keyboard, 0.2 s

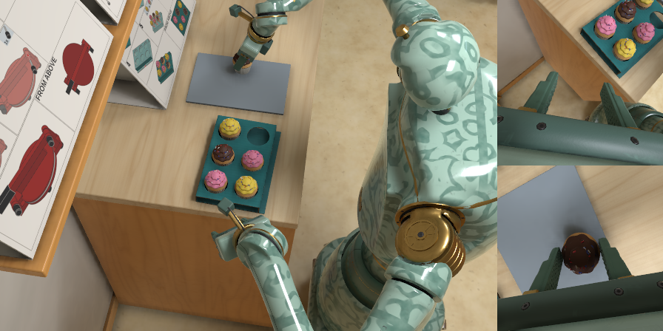R 11 1273 1136, -34 93 13, 36 0 93, 51. L -11 1168 560, -28 79 55, 89 0 46, 60. Base. Camera 1326, 2 85 53, 100 -2 0

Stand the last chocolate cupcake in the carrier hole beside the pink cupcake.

R> d1 r38 s9 q2 j1 x1
